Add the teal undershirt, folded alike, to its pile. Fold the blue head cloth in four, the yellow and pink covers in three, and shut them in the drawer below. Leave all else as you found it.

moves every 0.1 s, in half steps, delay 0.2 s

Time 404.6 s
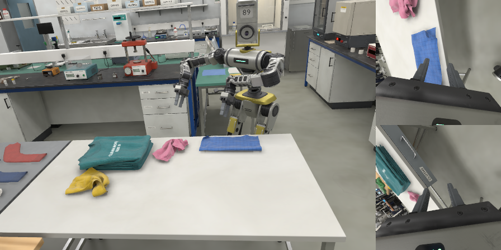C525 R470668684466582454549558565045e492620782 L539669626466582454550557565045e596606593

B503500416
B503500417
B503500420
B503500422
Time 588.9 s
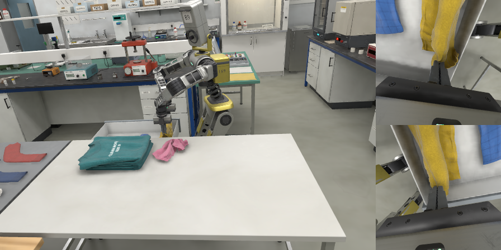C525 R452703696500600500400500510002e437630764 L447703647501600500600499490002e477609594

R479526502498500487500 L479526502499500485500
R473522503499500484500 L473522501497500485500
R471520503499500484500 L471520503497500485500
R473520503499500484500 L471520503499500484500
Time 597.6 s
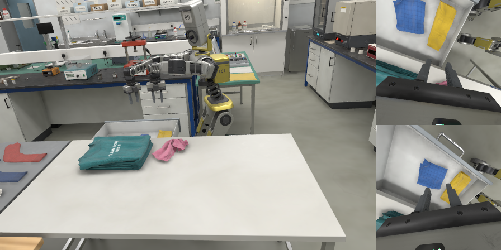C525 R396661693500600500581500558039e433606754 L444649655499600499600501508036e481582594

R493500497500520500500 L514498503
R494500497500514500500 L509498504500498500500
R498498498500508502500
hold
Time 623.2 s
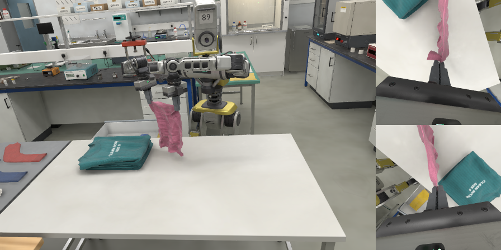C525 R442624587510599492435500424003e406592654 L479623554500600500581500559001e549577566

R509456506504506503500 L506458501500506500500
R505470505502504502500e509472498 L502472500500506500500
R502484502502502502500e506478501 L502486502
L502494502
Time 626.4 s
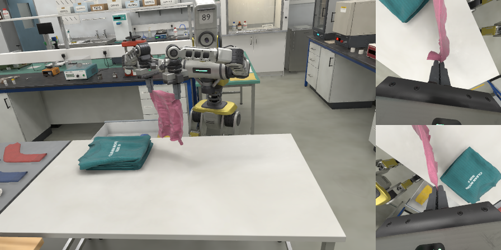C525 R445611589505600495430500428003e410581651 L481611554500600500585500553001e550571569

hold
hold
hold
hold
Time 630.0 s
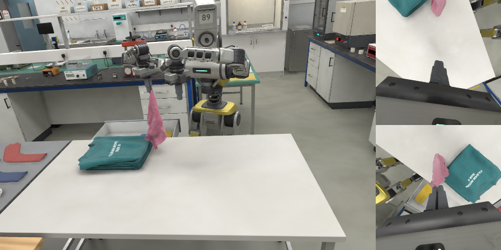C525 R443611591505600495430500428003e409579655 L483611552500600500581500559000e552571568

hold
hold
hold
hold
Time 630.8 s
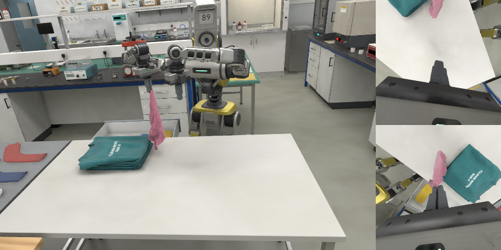C525 R443611591505600495430500428003e409579655 L483611552500600500581500559000e552571568

hold
hold
hold
hold
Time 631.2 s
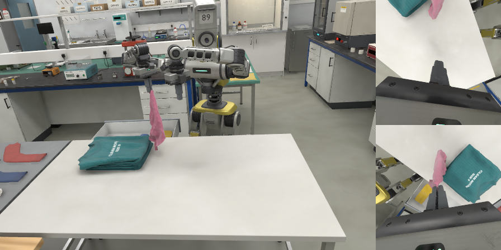C525 R443611591505600495430500428003e409579655 L483611552500600500581500559000e552571568

hold
hold
hold
hold
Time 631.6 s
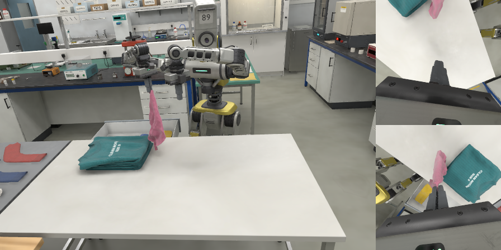C525 R443611591505600495430500428003e409579655 L483611552500600500581500559000e552571568

hold
hold
hold
hold
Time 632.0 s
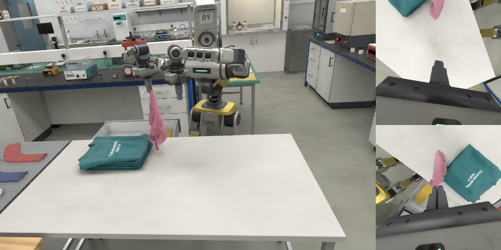C525 R443611591505600495430500428003e409579655 L483611552500600500581500559000e552571568

hold
hold
hold
hold
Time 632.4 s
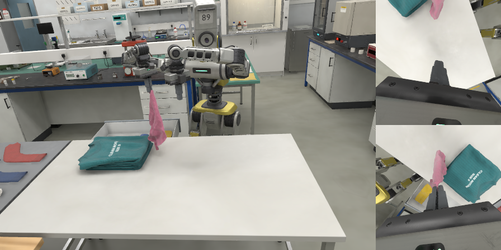C525 R443611591505600495430500428003e409579655 L483611552500600500581500559000e552571568

hold
hold
hold
hold
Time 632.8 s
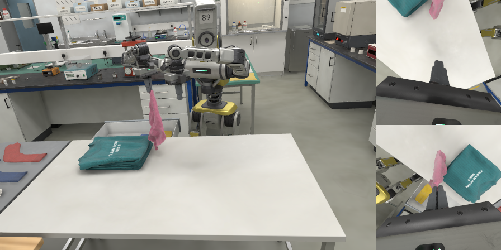C525 R443611591505600495430500428003e409579655 L483611552500600500581500559000e552571568

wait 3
L500500500502500500510
R502496500 L506504501505498505507
R504492501 L512510502510496510506
R508486500 L518516501517492516500
R510482500 L522520504522492521508
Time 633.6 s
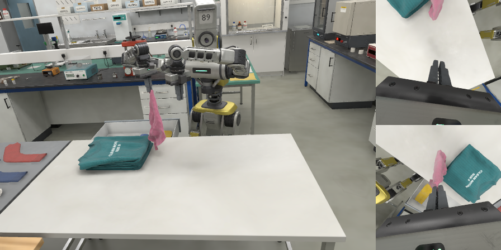C525 R443610592505600495430500428003e409579655 L484612552497600504580500560013e555573567

R510480500 L524524505526492521500
R510480500 L522524504526490521508
R510480500 L520524504526490523500
R510480500e510478500 L517524505526490523509
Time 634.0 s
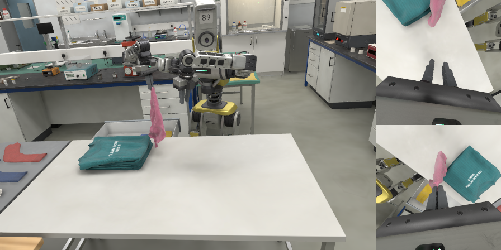C525 R445607592505600495430500428003e410578654 L489616553483597519576501565028e564578563

R512480500e510474502 L517524505524492521500
R510480500e510476502 L515524507524492521500
R510482500e508484500 L513526507524492523500
R511482498e509488496 L513528507524492525500
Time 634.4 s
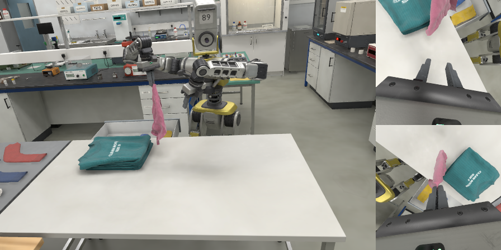C525 R447602592505600495430500428003e412574653 L492621554466587534571501570038e576587561

R513480498e511484496 L511526506523492527500
R512480500e513480498 L511526508523492527503
R512480500e512478500 L510528510521492527500
R513480498e512478500 L510528512521492527500
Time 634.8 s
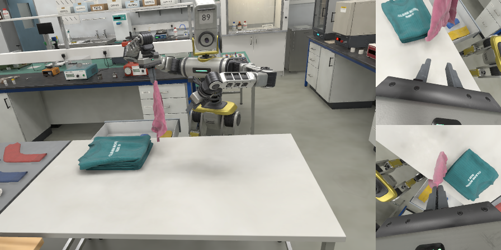C525 R450598591505600495430500428003e414569653 L495628556446570547566501575040e589599561

R513480498e513482498 L508530512521492527500
R511482498 L508530512522494525500
R511484498 L506528511520494522500
R510484500 L504524511519494520500
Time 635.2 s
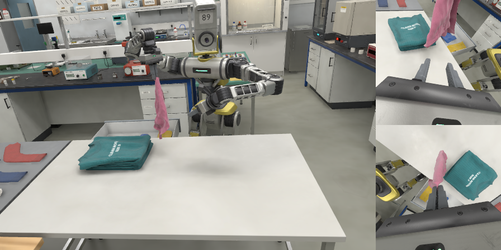C525 R452594591505600495430500428003e416566653 L497633558433552552562501579041e596607564

R506488499 L504518509513496517500
R504492499 L503514507508498512500
L502508502505498505500
hold
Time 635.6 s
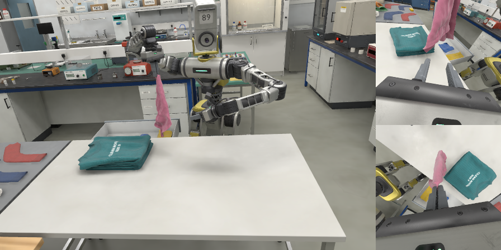C525 R454591591505600495430500428003e418564652 L498638560424536555559500581041e601614566

hold
hold
hold
hold
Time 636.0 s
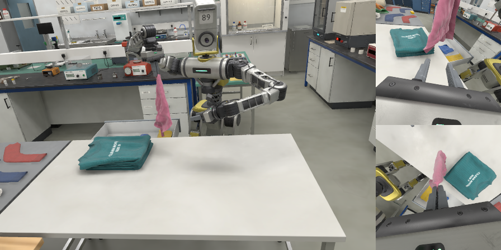C525 R454591591505600495430500428003e419564651 L498639560424534555558500581041e602616567

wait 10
R500500500500506500500
R500500500500514498500
R500500500500522498500
R500500500502528500500
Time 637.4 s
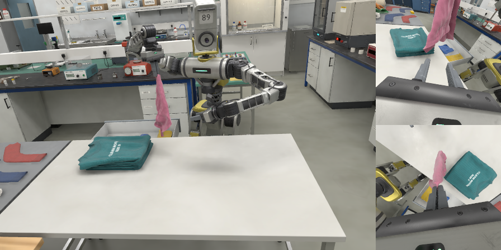C525 R454591591505600495428500431003e419564651 L498639560424534555558500581041e602616567

R500500500502530500500
R500498500502530500500
R500498500500532500500
R500500500500532500500e505488507
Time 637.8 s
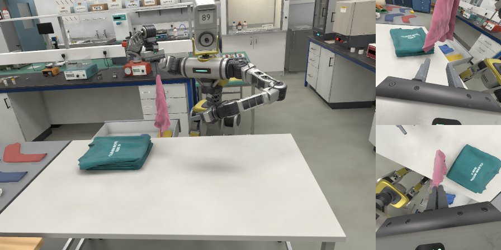C525 R454591591504600495416501446003e419563652 L498639560424534555558500581041e602616567

R500500500502530500500
R500500500502530498500
R500500500500532498500
R500500500500532500500
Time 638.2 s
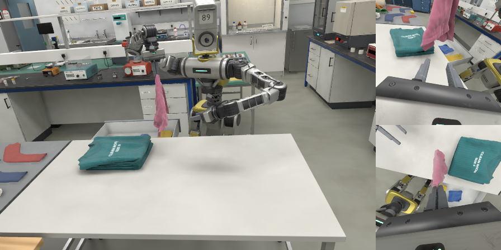C525 R454591591503600495406501467003e420561653 L498639560424534555558500581041e602616567

R500500500502530500500
R500500500502530500500
R500500500500530500500
R500500500500530500500e505488505
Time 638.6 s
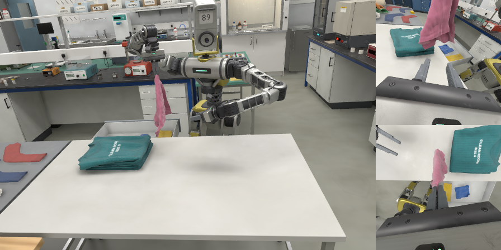C525 R454591591502600496401502490003e420560653 L498639560424534555558500581041e602616567

R500500500502532498500
R500500500502532498500 L500500500
R500500500500530500500
R500498500500530500500
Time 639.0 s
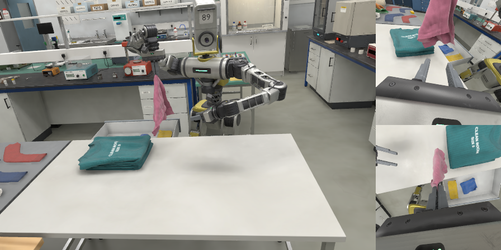C525 R454591591502600496401502516003e421558654 L498639560424534555558500581041e602615567

R500500500502530500500
R500500498502532500500
R500500500500532500500
R500500500500530498500e507490505
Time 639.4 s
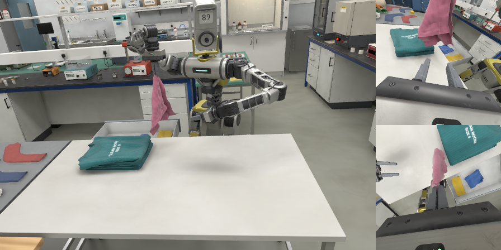C525 R454591591501600497406502535003e422557654 L498638560424534555558500581041e602615567

R500500500502530498500
R500498500502530500500
R500500500500530500500 L500500500
R500500502500532500500
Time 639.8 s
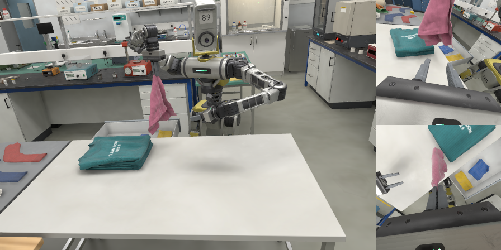C525 R454591591500600497417502556003e423555655 L498638560424534555558500581041e602616567

R500500502502532500500
R500500500502530498500
R500500498500530498500
R500500500500530500500
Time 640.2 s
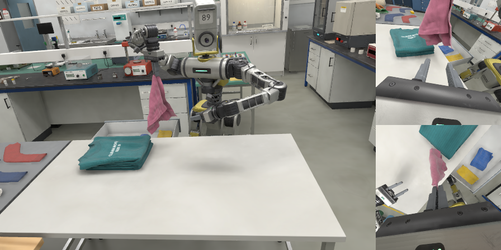C525 R454591591500600498432501573003e424554655 L498638560424534555558500581041e602616567

R502500500502530500500e509488504
R502500500502530500500
R500500500500528500500
R498500500500524500500
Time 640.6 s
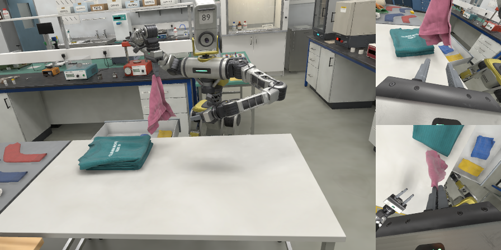C525 R455591591500600499450501587003e426553655 L498638560424534555558500581041e602616567

R500500500500518500500
R502500500500514500500
hold
hold
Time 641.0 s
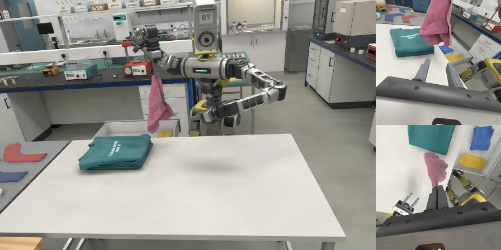C525 R454591591500600499465501594003e426552656 L498639560424534555558500581041e602616567

hold
hold
hold
hold
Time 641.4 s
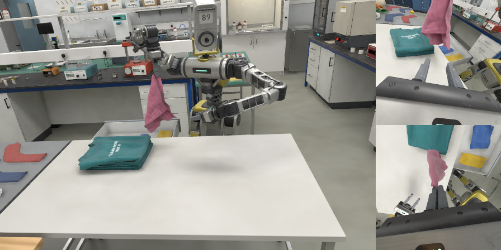C525 R455591591500600499467501594003e426552656 L498638560424534555558500581041e602616567

hold
hold
hold
hold
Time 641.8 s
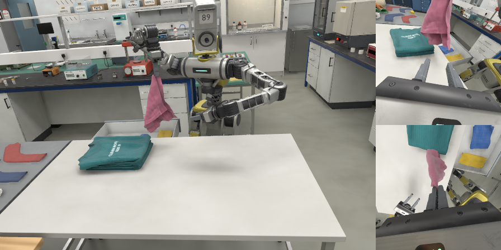C525 R455591591500600499467501594003e426552656 L498638560424534555558500581041e602616567

hold
hold
hold
hold
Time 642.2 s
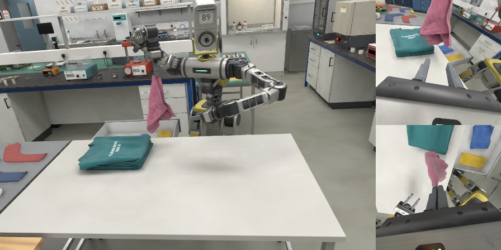C525 R455591591500600499467501594003e426552656 L498638560424534555558500581041e602616567

hold
hold
hold
hold
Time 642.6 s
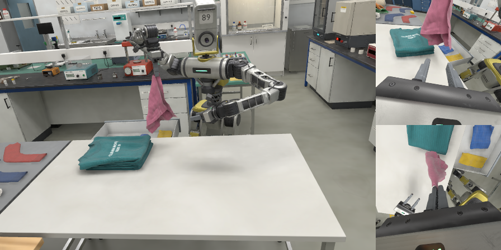C525 R455591591500600499467501594003e426552656 L498638560424534555558500581041e602616567

hold
hold
hold
hold
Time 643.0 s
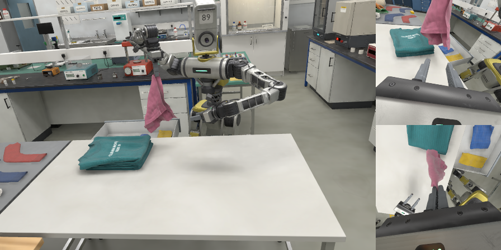C525 R455591591500600499467501594003e426552656 L498638560424534555558500581041e602616567

hold
hold
hold
hold
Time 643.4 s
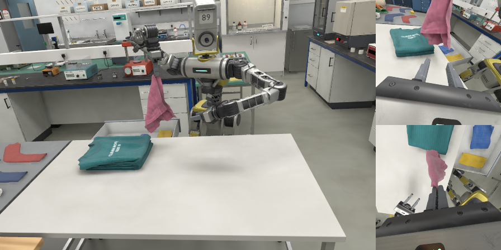C525 R455591591500600499467501594003e426552656 L498638560424534555558500581041e602616567

hold
hold
hold
hold
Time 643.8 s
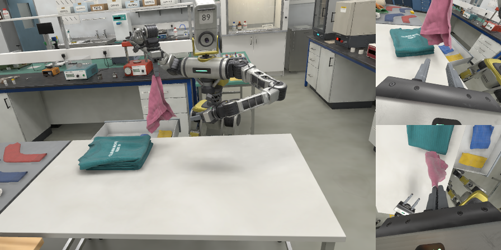C525 R455591591500600499467501594003e426552656 L498638560424534555558500581041e602616567

L500500502
L493506513502504502500
L485512526503506505500
L474516540505510507500
L467520553507514507500
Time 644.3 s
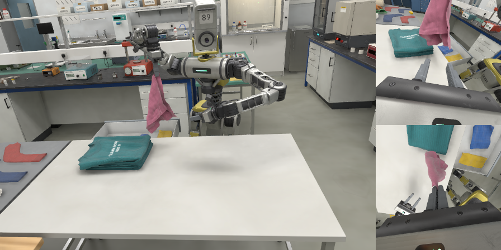C525 R455591591500600499467501594003e426552656 L497639562424533556560500580041e601616567

L464522558507514507500
L465520556507514507500
L465518556506514509500
L463518556507514507500
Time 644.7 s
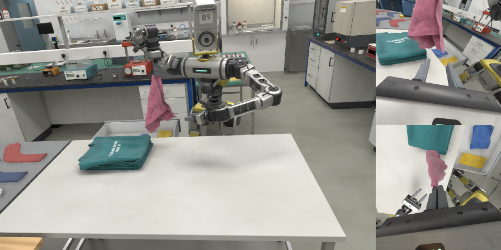C525 R454591591500600499467501594003e426552656 L490644573428526565567500574041e596621566

L461516556507512507500
L459514553505510507500
L459512553504506503500
L458512551
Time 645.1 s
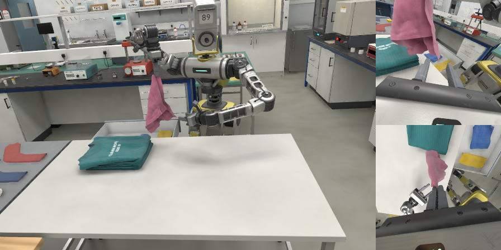C525 R455591591500600499467501594003e426552656 L482647585434519573574500567041e588627565

L461510545500500500500
L466508540
L474506530
L482504521
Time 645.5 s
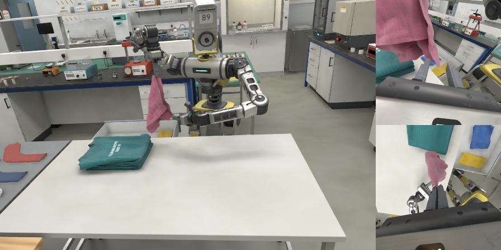C525 R455591591500600499467501594003e426552656 L472650596435517574575500566041e579631565

L490502510
L497500504
hold
hold
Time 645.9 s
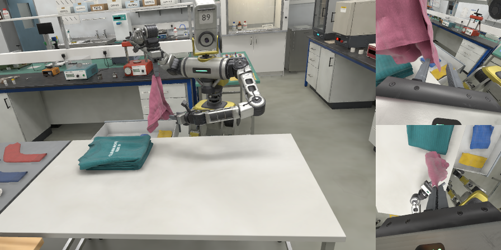C525 R455591591500600499467501594003e426552656 L469650599435517574575500566041e577632565

hold
hold
hold
hold
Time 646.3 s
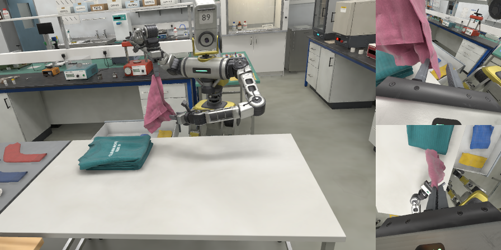C525 R455591591500600499467501594003e426552656 L470650599435517574575500566041e577632565

hold
hold
hold
hold
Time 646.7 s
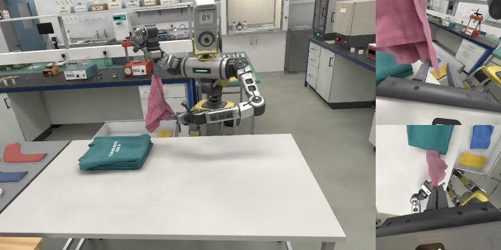C525 R455591591500600499467501594003e426552656 L470650599435517574575500566041e577632565

hold
hold
hold
hold
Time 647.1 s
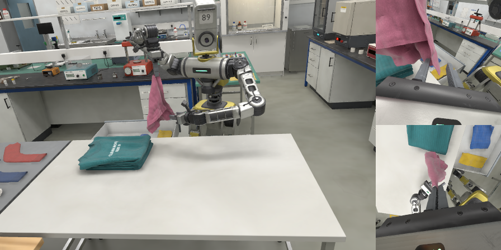C525 R455591591500600499467501594003e426552656 L470650599435517574575500566041e577632565

hold
hold
hold
hold
